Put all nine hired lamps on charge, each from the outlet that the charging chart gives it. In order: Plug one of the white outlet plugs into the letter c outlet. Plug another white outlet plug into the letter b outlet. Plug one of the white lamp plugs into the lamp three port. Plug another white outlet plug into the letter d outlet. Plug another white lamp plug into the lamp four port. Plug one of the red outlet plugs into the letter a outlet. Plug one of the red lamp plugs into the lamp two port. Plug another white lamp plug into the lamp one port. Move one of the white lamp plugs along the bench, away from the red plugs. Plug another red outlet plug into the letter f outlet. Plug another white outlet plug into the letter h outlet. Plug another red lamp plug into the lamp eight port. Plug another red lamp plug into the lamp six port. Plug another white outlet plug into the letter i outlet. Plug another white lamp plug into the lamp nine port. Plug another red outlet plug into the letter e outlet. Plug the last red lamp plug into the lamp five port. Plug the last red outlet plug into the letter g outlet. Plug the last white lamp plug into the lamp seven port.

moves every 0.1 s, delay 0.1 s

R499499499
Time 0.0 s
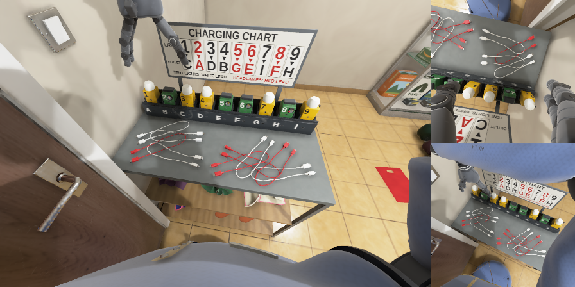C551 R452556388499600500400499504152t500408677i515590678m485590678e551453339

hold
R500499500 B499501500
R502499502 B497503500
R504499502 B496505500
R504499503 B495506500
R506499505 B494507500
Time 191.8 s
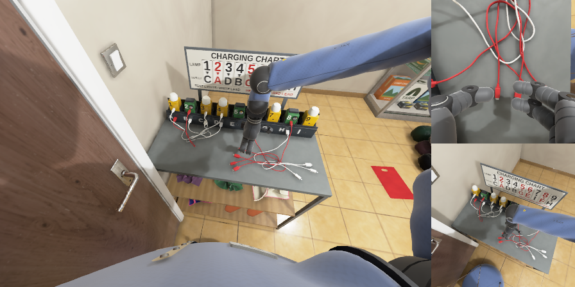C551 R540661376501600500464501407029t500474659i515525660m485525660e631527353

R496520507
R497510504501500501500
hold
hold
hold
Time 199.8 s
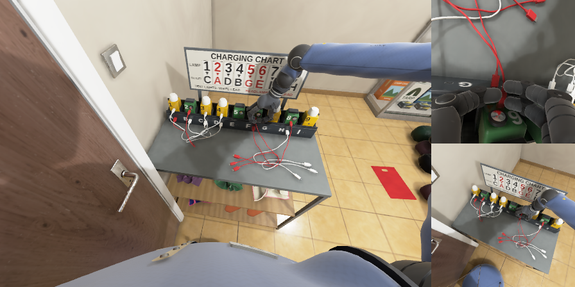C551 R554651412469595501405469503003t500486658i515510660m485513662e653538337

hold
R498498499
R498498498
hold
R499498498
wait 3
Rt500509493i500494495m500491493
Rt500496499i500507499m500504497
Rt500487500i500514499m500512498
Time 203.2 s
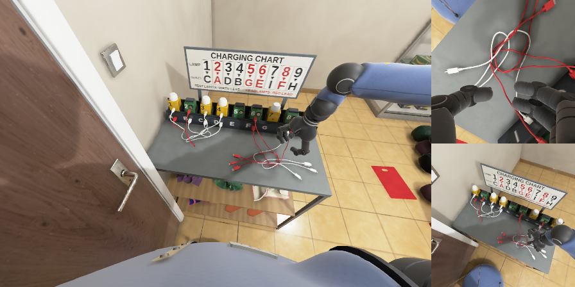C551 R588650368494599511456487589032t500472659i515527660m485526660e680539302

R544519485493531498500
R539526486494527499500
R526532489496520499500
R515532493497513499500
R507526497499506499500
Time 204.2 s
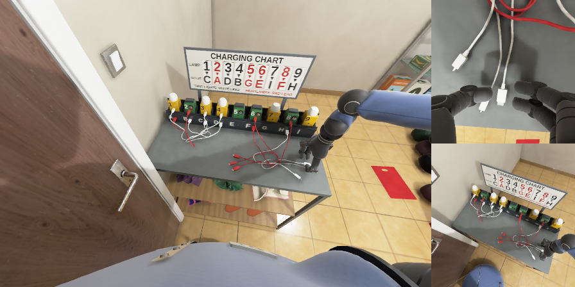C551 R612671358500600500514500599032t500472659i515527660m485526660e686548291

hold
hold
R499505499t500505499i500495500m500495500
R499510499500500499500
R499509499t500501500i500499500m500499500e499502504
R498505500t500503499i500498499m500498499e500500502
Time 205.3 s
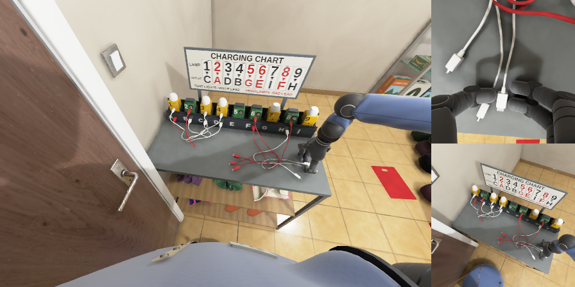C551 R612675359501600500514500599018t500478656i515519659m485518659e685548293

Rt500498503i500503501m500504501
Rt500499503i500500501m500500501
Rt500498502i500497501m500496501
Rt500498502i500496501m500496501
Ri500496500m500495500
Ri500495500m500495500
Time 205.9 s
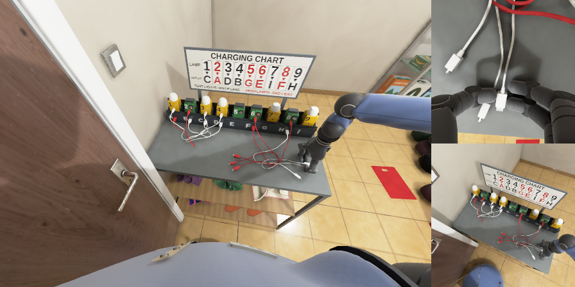C551 R612675359500600500514500599015t500479657i515516660m485516660e685548293

Ri500495500m500495500
Ri500495500m500499500
Ri500495501m500501500
Ri500495500
Ri500495500
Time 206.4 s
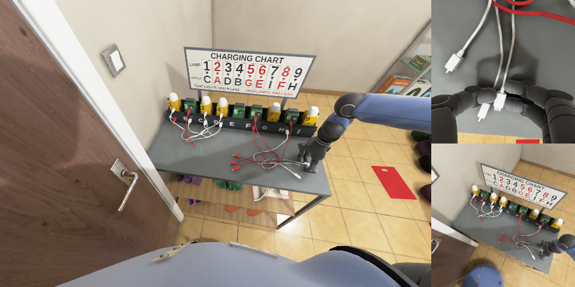C551 R612675359501600500514500599011t500478657i515509660m485514660e685548293

Rt500501501i500499499m500499499
Rt500507499i500495497m500494497
Rt500513495i500490494m500489494
Rt500516493i500487492m500486493
hold
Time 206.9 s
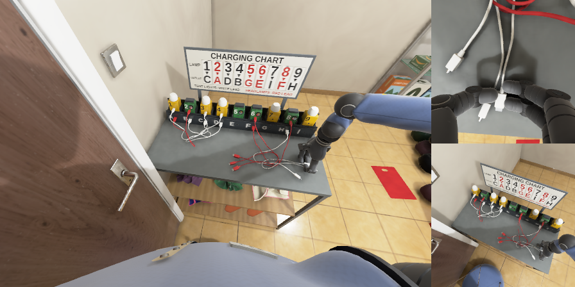C551 R612675359500600500514500599007t500480657i515507660m485513660e685548293

R499493499t500516492m500486493
R499482500501498500500i500487493
R501474503501488500500m500485492
R503470508500475500500t500516491
R506474515500465500500e499487501
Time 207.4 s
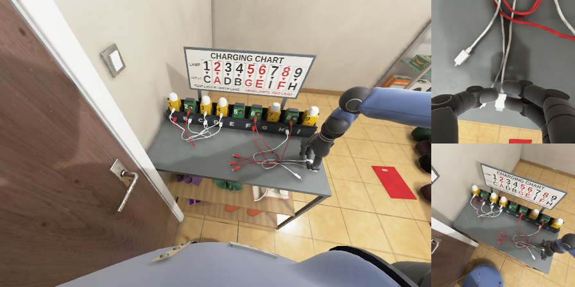C551 R613667360500600501502499600006t500481658i515507660m485513661e686547290

R507480521500460500500
R508486523500458500500
R508490523500458500500
R507494524501458500500e495494510
R507498525501458500500
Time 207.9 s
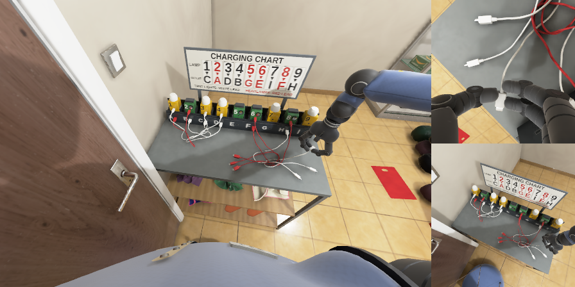C551 R617659371499600500433499574006t500481658i515507661m485513661e685542293

R506502526501459499500
R505506527500462500500
R504510527500471500500
R504511527501482500500e490501519
R504508522501491499500e491500516
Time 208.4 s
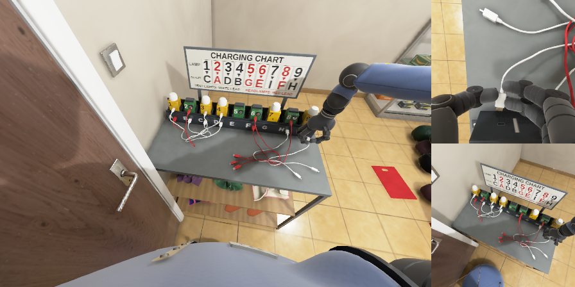C551 R620663386498600499402498517007t500481658i515507661m485513661e680540303

R502504517e492501514
R501501510
R500499504
hold
hold
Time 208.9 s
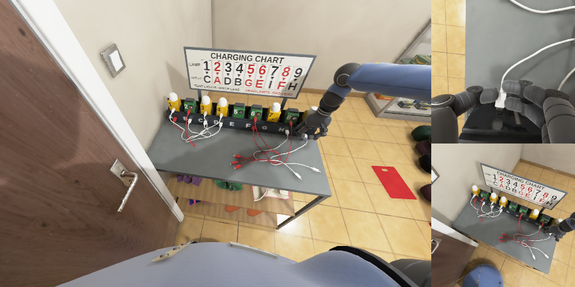C551 R622666393499600499401499512007t500481658i515507661m485513661e676540309

hold
hold
hold
R498497499501499499500
R498496499501498499500
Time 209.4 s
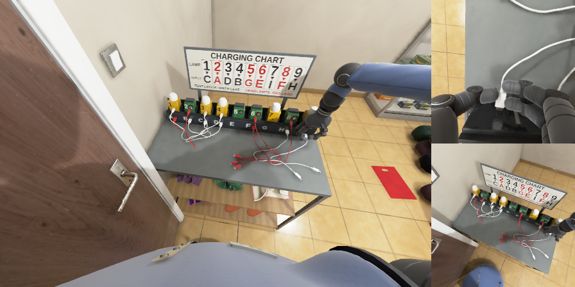C551 R622665393499600500401499512007t500481658i515507661m485513661e676540308

R498496499500498498500
R498497500500498498500
R498498502
R499498504
R500498504
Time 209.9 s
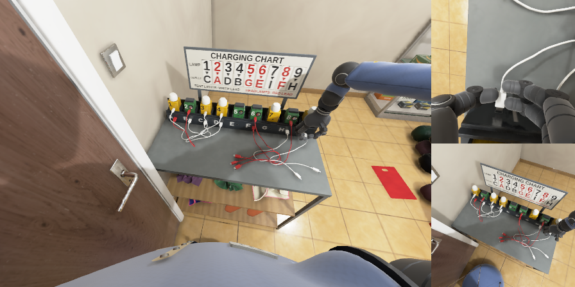C551 R622665394501600500400501509007t500481658i515507661m485513661e676540310

R500498504
R500498505
R500498506t500517491i500486491m500484492
R500498508
R501498510
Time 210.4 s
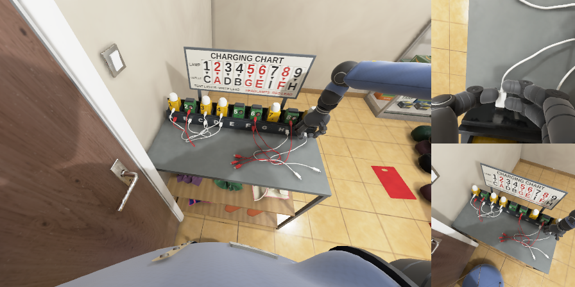C551 R622665396501600500400501509007t500481658i515508661m485513661e675540312

R499499500500500500500
R498498499
R499498499
hold
hold
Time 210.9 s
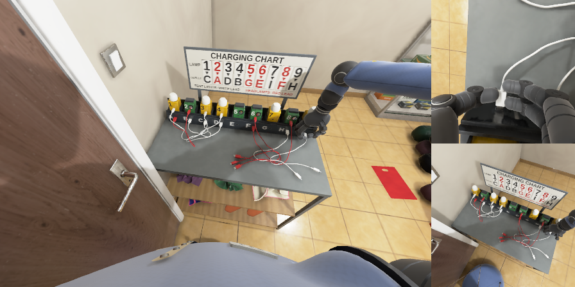C551 R622665395501600500400501509006t500482659i515508662m485513662e675540311

hold
R498497499
R498497498
hold
Rt500517490i500484490m500483490
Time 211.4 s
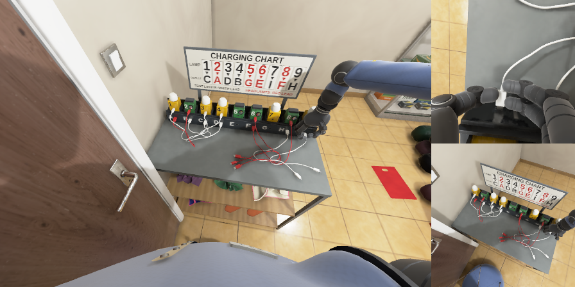C551 R622665395501600500400501509006t500482659i515508662m485513662e675540311

hold
hold
R499499496
R498499494
hold
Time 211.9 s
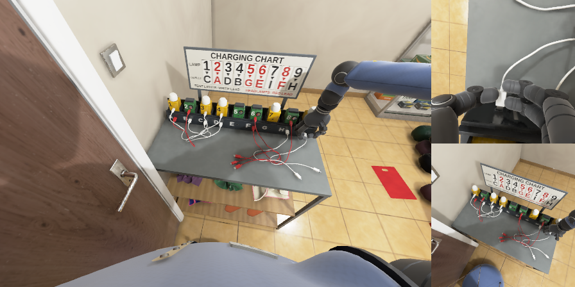C551 R622665394501600500400501509006t500481659i515507662m485513662e675540310

R499498498
hold
hold
R499498499500500499500
R499498500499500498500
R499498501498501497500
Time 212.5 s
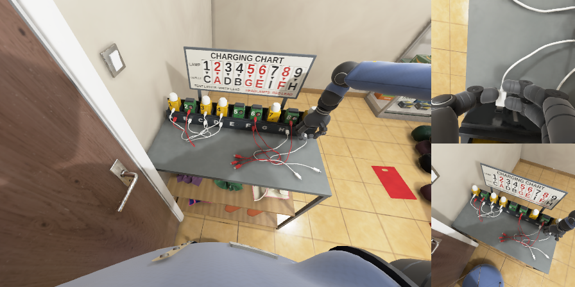C551 R622665394502600499400502509006t500481659i515507662m485513662e675540311

R499499501497501496500
R500499502497501496500
R500498503
R500498504
R500498504
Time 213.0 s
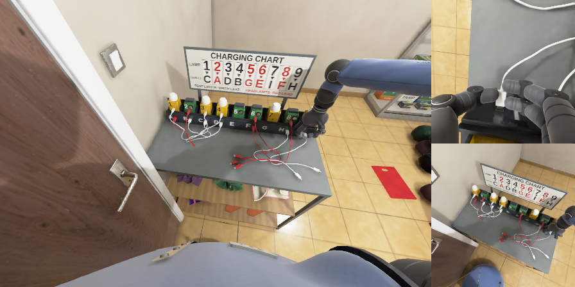C551 R622665395507600495401507511006t500482659i515507662m485513662e671539316

R500498505
R500498506
R501498508
R501498509
R500498509
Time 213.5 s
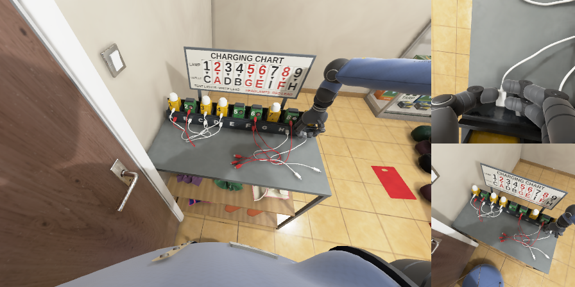C551 R623665398507600495401507511006t500482659i515508662m485513662e670540318

R500498509
R499498499
hold
hold
hold
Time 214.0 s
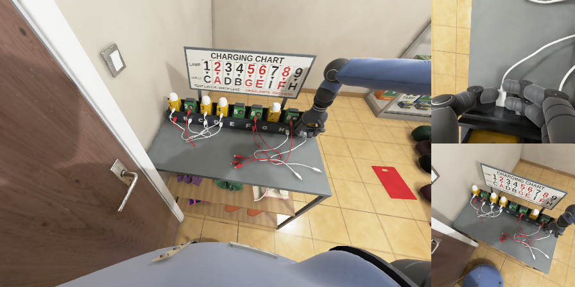C551 R623665397507600495401507511006t500481659i515507662m485513662e671540317

R499498500
hold
hold
R499498499
R499498498
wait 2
Rt500516491i500486490m500485491
Rt500508496i500497495m500494495
Rt500497500i500512498m500506498
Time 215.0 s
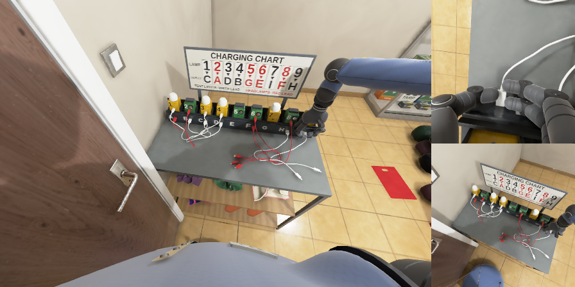C551 R623665397507600495401507511006t500481659i515507662m485513662e671540317

Rt500493500i500513498m500511499
Rt500491500i500516499m500512499
Ri500510500m500508500
Rt500498500i500505500m500503500
hold
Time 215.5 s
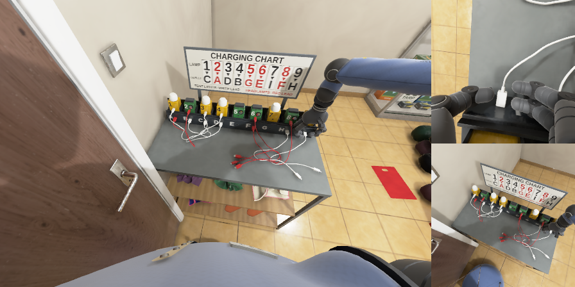C551 R623665397507600495401507511029t500473658i515525660m485525660e671540317

hold
Rm500499500
R498495495e503497496
R497488486e504488493
R496480479500492500500e508482486
R495472476500478501500e511481480
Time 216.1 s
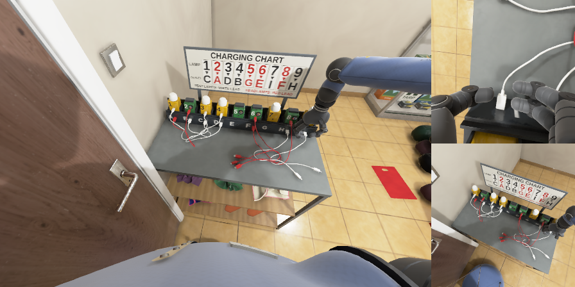C551 R622662393507600496401507509028t500474659i515525660m485524660e672537315

R495470474500466501500
R495470475500459500500
R493475475500456500500
R491480474499455501500e512494477
R490486473499456501500e511495478
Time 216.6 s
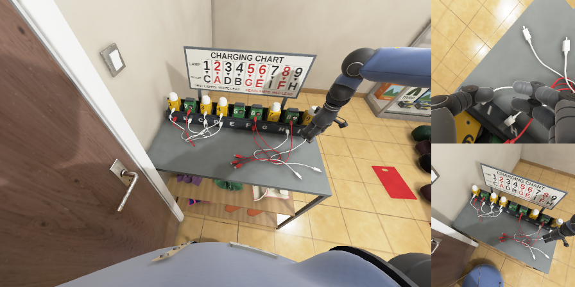C551 R619648380506600502418506443028t500474659i515525660m485524660e679529303

R488490474499455501500e510499480
R488494476499455500500e509503483
R488496479499455500500e507503486
R489499481499455500500e506503488
R489501483499455501500e504503490
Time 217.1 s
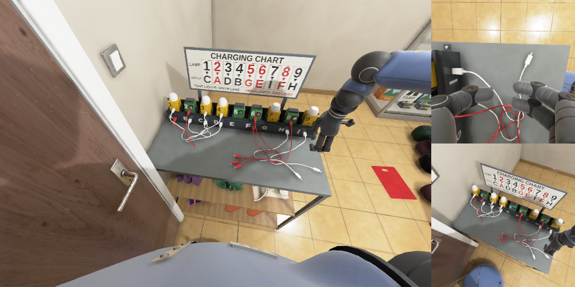C551 R613645367503600505497505400028t500474659i515525660m485524660e684529292

R488502484499455501500e504502491
R488503485499458500500
R489504485499459500500
R489505485499458500500
R488506483499456500500
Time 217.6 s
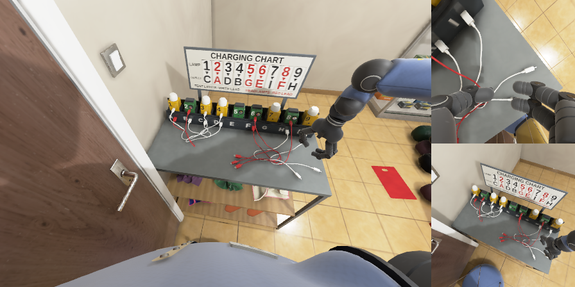C551 R607647360499600503564503423028t500474659i515525660m485524660e685529290

R487508482499455500500
R487510481499455499500
R487513481500455499500
R487516482500456499500e499505504
R488521483499457499500e499505507
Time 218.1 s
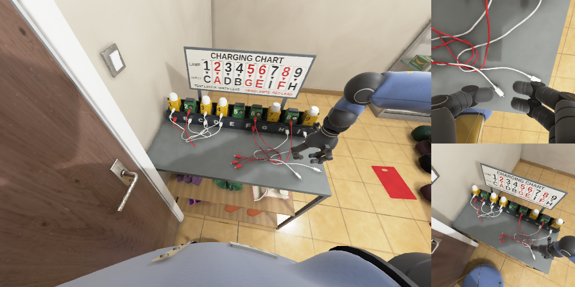C551 R601653351499600501600501497028t500474659i515525660m485524660e685532292

R490524486500460499500e498509507
R492526489500467500500e498511506
R495526491500476500500e499513504
R496521494500488500500e500511503
R497516495500496500500e501507501
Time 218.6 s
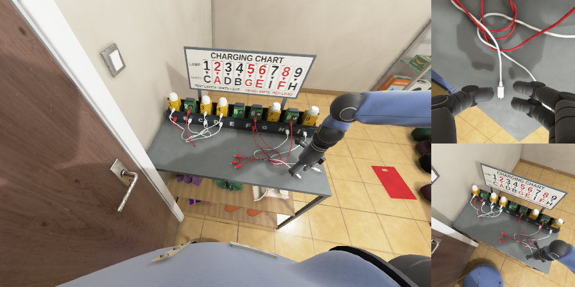C551 R597667345500600500584500555028t500474659i515525660m485524660e682536297

R497507497e501505499
R498501499e503503496
hold
hold
R499499500500494500500t500505500i500495500m500495500
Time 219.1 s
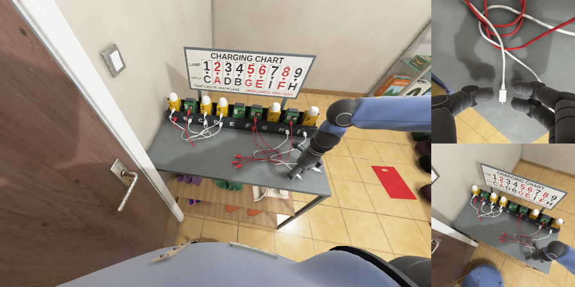C551 R597671344500600500583500556028t500474659i515525660m485524660e682538299

R498500500500489499500
R498504500500492499500
R499508500t500502499i500498499m500498499
R500508499t500501500i500499500m500499500
R499506499t500501499i500497499m500497499e504509495
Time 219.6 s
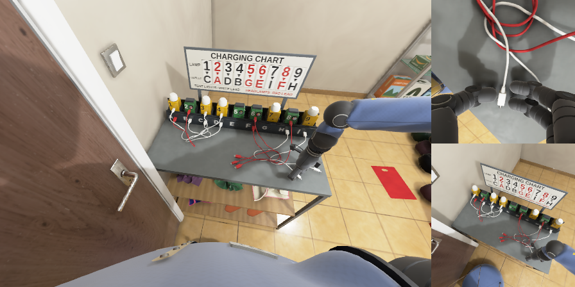C551 R597674344501600500577500564018t500479658i515520660m485519659e681540301

Rt500500501i500500501m500500501
hold
R499499499501500500500
hold
hold
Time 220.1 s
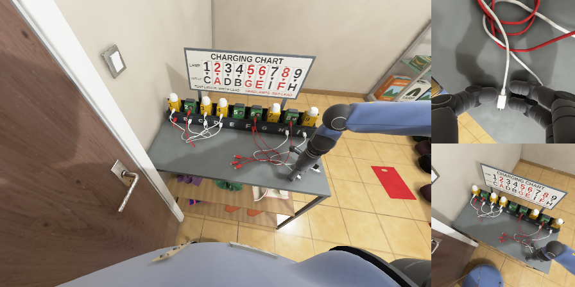C551 R597676344500600500577500564017t500479659i515519660m485519660e681542300

Rt500504500i500495500m500496500
Rt500505500m500495500
Ri500495500m500495500
Rt500504500i500495500m500495500
Rt500499500i500495500m500500499
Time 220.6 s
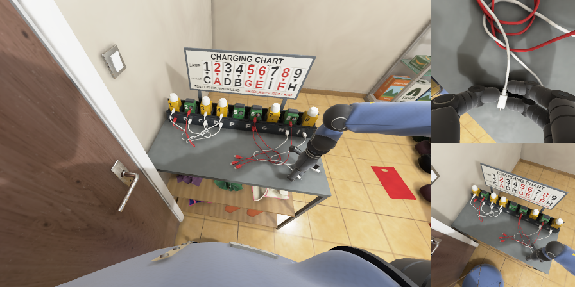C551 R597676344500600500577500564008t500484659i515514661m485515661e681542300

Ri500494500
Rt500500499i500499499m500499499
Rt500507497i500496497m500494498
Rt500513493i500492494m500489495
Rt500516490i500488492m500486493
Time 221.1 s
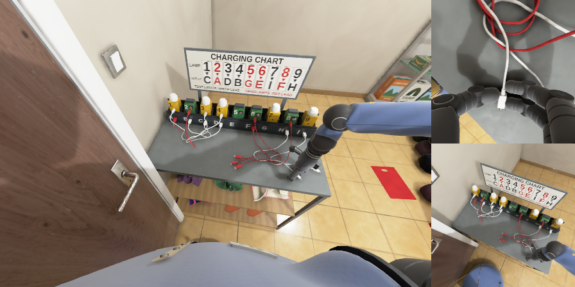C551 R597676344500600500577500564006t500484658i515511660m485514660e681542300

R499497499t500515491i500488493
R499488500500501500500
R500478501500505500500
R503474505500518500500
R506476509500531500500i500488494
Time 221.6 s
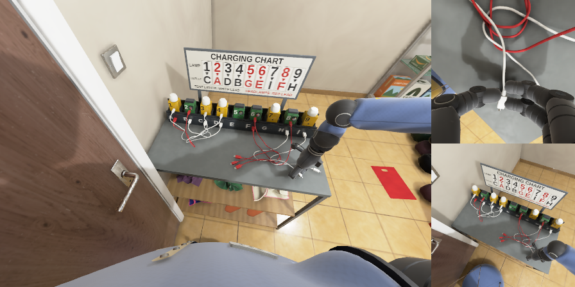C551 R597670345500600501581500559004t500485657i515511659m485513659e682541298

R509480513500539500500e502492493
R510484515499542500500
R509487516499543500500
R509489515500543499500
R509490514500543499500e501497498
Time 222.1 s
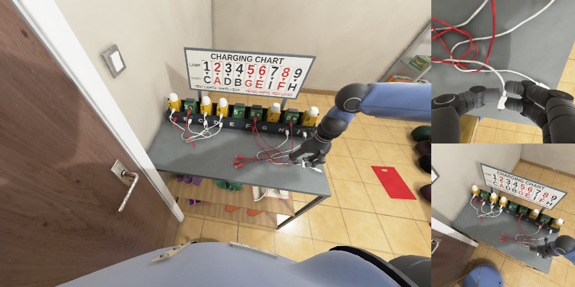C551 R602661353500600500599500488004t500485658i515511659m485513659e683537295

R509491512500543500500e500497497
R508492512500543499500e501500498
R508492512500543499500e501501499
R508492512500543499500e501500500
R508493512501544499500e501500499
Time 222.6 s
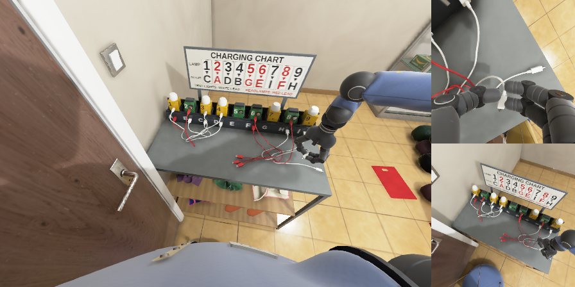C551 R608657361500600500553499415004t500485658i515511659m485513659e683536295

R507493511501544499500e500501499
R507492511500543500500e500500499
R508492513500543500500e500500500
R508493515500543499500e500501503
R508494515500543499500e498502505
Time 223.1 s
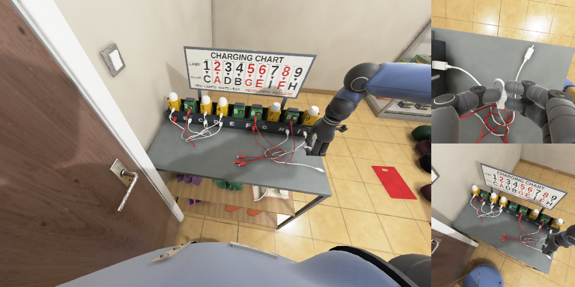C551 R612653367501600500482500402004t500485658i515511659m485513659e683534295

R508493517500543500500e498501504
R508493517500543500500e498502504
R508492518501543499500e497500506
R509494519501543499500e496495507
R508495520500543500500e494489509
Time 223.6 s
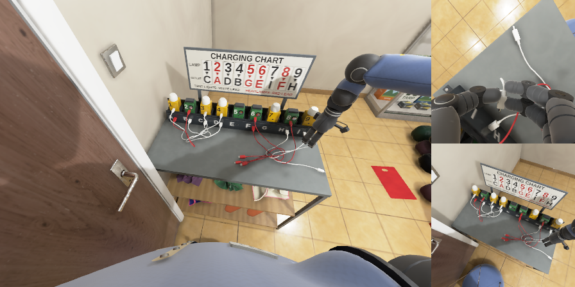C551 R617651377501600499416500446004t500485658i515511659m485513659e682535298

R507495522500541500500e493491511
R506497524500537499500
R505499526500528499500
R504501526501517500500
R504501523501508500500
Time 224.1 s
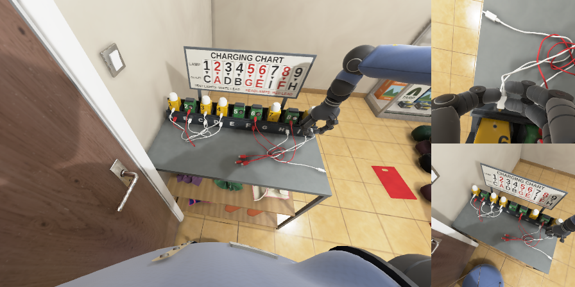C551 R621650391500600498400500510004t500485658i515511659m485513659e677532306

R503500517
R501499509
hold
hold
hold
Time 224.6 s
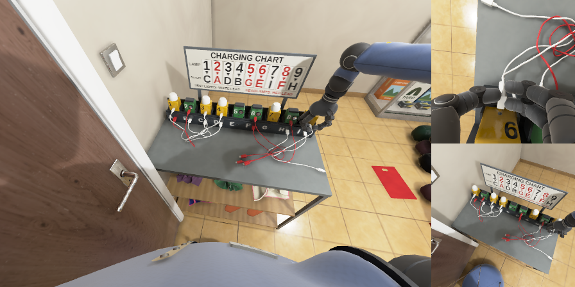C551 R623651396500600499401500512004t500485658i515511659m485513659e675532309

hold
hold
hold
hold
hold
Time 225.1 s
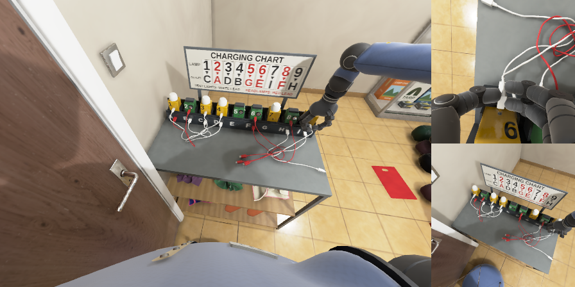C551 R622651396500600499401500512004t500485658i515511659m485513659e675532309

R499498499500501500500
hold
hold
R499499499500499500500
R499499499500497500500
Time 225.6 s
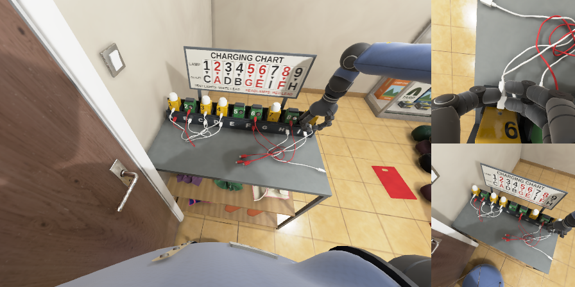C551 R622651396500600499401500513004t500485658i515511659m485513659e675532309

R499500499500496500500
R500500500500496500500
R500500501500497500500e498498503
R500499502
R499498504
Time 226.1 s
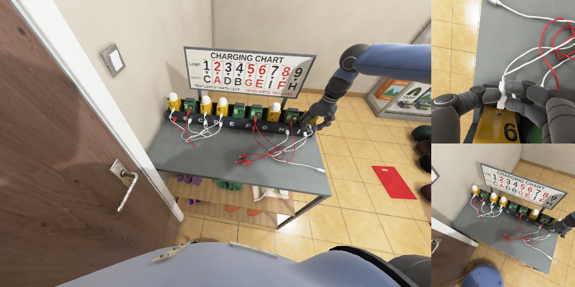C551 R623652397500600498400500506004t500485658i515511659m485513659e674531310

R500498504
R500498504
R500498505
R500498507
R501498508
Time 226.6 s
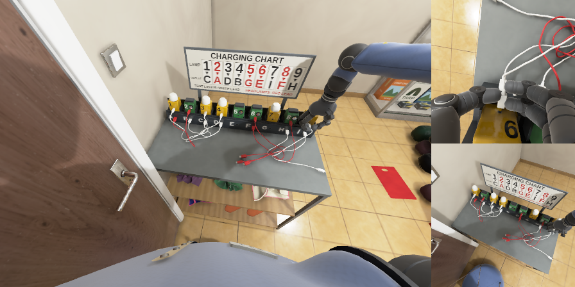C551 R623652399500600498400500506004t500485658i515511659m485513660e674532312

R499499499
hold
hold
hold
hold
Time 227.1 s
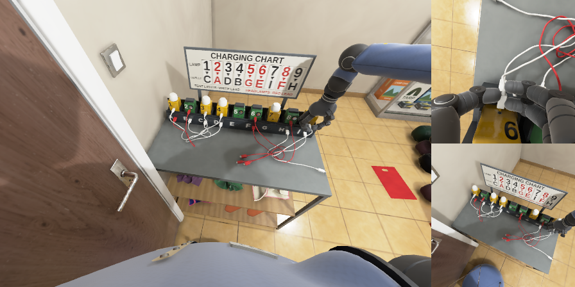C551 R623652398500600499400500506004t500485658i515511659m485513659e674532311

hold
R499497500
R499497498
hold
hold
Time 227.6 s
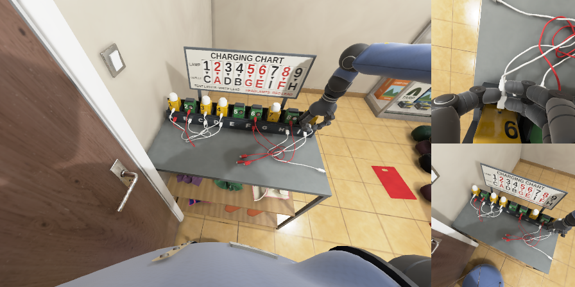C551 R623652398500600499400500507004t500485658i515511659m485513660e674532310

R498498499
hold
hold
hold
R498498498
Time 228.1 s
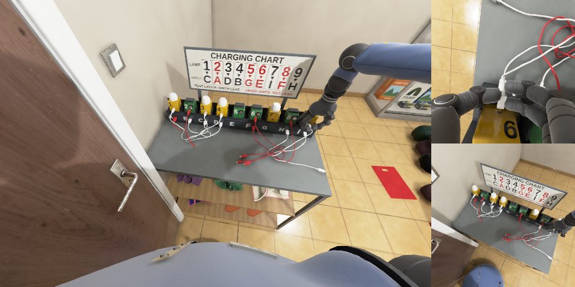C551 R623652398500600499400500506004t500485658i515511659m485513660e674532311

hold
R499498499
hold
R499499498
R498499495
R498498495
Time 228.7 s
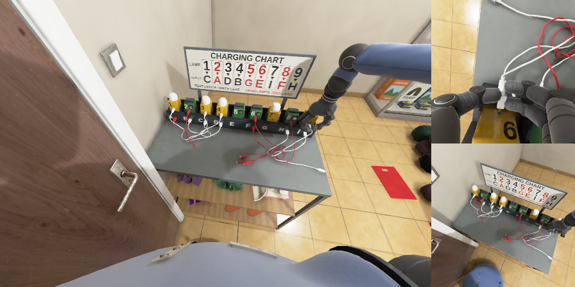C551 R623652397500600499400500506004t500485658i515511659m485513660e674532310

hold
hold
hold
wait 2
R500498499
hold
